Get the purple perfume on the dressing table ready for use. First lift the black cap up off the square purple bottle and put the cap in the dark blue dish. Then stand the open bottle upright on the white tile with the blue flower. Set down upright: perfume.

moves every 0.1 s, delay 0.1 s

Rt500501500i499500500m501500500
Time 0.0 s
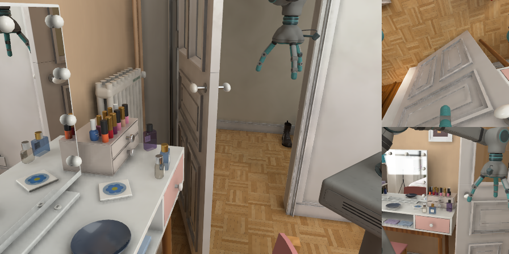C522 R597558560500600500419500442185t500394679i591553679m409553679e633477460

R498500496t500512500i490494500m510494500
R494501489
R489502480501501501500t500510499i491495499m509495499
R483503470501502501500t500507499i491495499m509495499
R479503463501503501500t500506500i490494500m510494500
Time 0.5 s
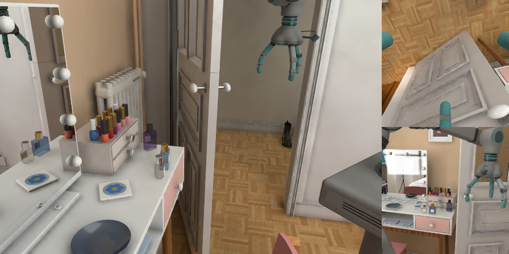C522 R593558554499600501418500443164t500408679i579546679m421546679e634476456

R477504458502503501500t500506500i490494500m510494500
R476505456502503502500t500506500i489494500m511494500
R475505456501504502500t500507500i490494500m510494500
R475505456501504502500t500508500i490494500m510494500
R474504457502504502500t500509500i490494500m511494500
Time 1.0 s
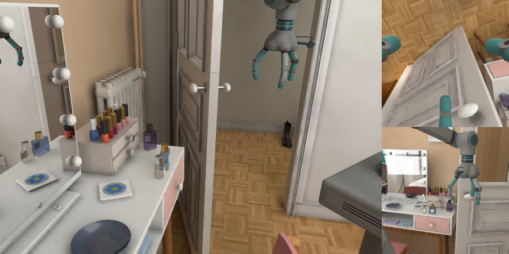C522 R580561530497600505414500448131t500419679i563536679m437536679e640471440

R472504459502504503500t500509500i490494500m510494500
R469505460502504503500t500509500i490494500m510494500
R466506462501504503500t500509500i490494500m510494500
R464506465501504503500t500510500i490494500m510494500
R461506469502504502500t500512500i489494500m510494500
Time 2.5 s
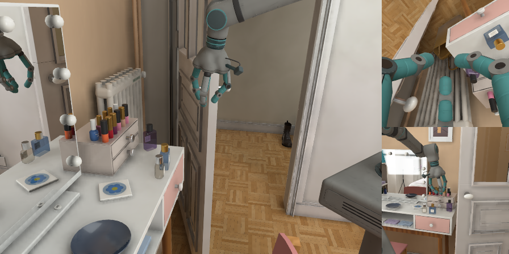C522 R511571492489597521404495472035t500470679i523513679m477513679e618477435

R451505513502504503500t500507497i492495496m508495496
R451506514503504503500t500514494i484491490m516491490
R452507515503503503500t500499501i504502502m496503502
R454508515502503503500t500495504
R459510514502503503500
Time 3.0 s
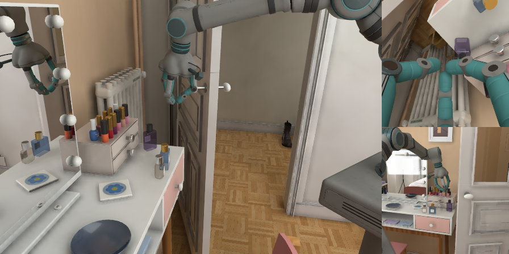C522 R484574498487596526403492479016t500478676i514508675m486508675e594492440

R462513512502502503500i505503502
R465518511502502502500
R472523509m499500500
R483521506
R492514503
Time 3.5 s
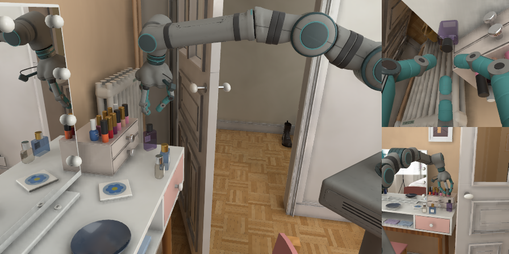C522 R465584503486595528402491483032t500474679i522513679m478513679e576514444

R498507502
hold
R500499500500500501500
hold
hold
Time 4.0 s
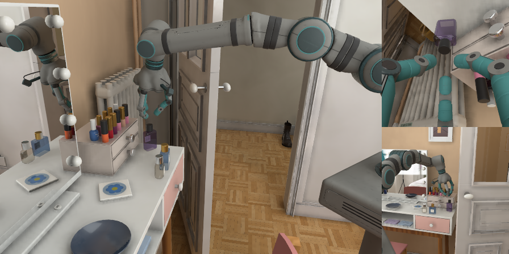C522 R464587504485595529402490482032t500474679i522513679m478513679e574516444

R500506504
R500513508
R501517507
R500516504
R500517503
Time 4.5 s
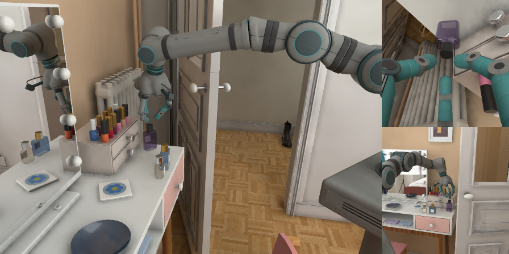C522 R464592506485595528402490482032t500474679i522513679m478513679e574518445

R501517502
R501515502
R501513503
R501512503
R501512502
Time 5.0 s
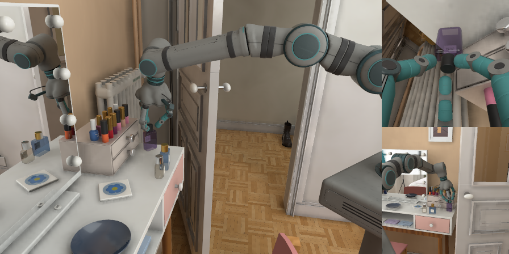C522 R464601508485595529402490482032t500474679i523513679m478513679e573520446

R501511501
R501512501
Rt500505500i503501501m504498500
hold
Rm504498500
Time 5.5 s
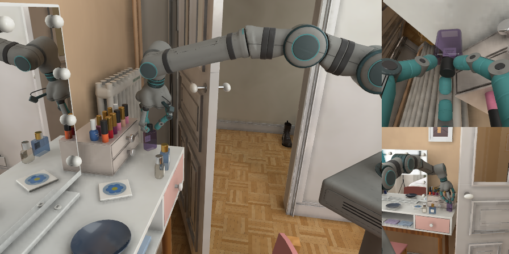C522 R464603508485595529402489482028t500477678i520514677m479512679e573521446

R501511501t500504501i504501502m504497500
Rt500503501m504497500
Rt500498501m502499500
Rt500507496i492494496m512493493
Rt500516490i480487488m524487483
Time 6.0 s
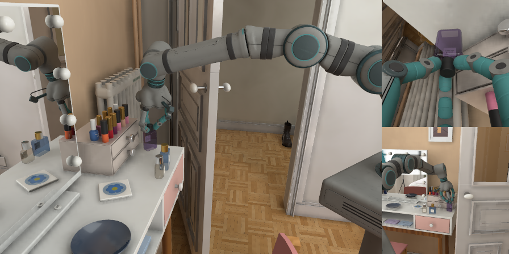C522 R464603508484595529402489482022t500482678i521513677m483510680e573521446

Rt500524485i472483481m532482475
Rt500522486m531484476
R501509500503500498500t500521487i474483483
R501508499506500497500i475482483m530485477
R501508498508501497500
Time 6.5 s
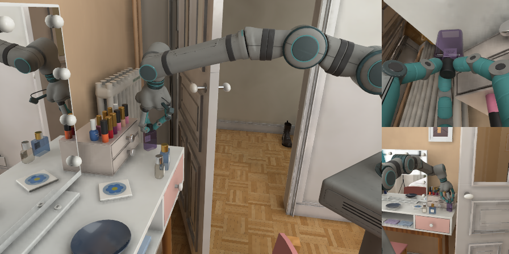C522 R464603508486594531402491482018t500484676i518513675m484508678e573522446

R501508498509500496500
R501508499509500496500
R501508499510500496500i477482484m532487476
R501508499508500496500
hold
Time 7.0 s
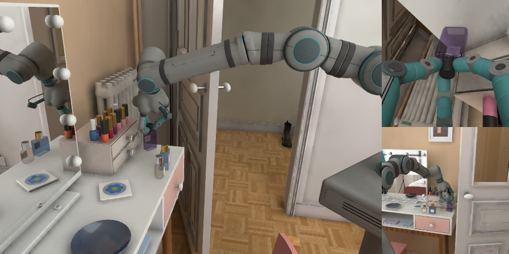C522 R464603508490589545402499481017t500484677i518513674m484506677e572522442

R502509500502501499500i477481484m531489478
hold
hold
R502503501
R502496501t500522486i478480484m532489478
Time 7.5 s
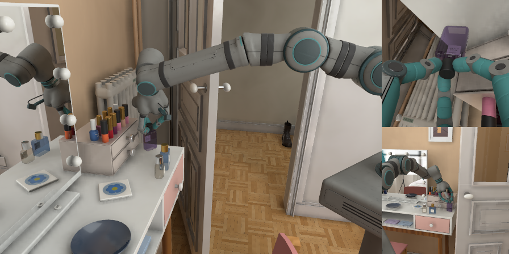C522 R464603508491588547402499482017t500484677i518513674m485507677e571523441

R502489500
R501482500i473481481m528488480
R499476499500499500500t500516490i473489484m517488487
R499476496t500512493i471496485m510487491
R499480487499500500500t501513493i468497484m510484490
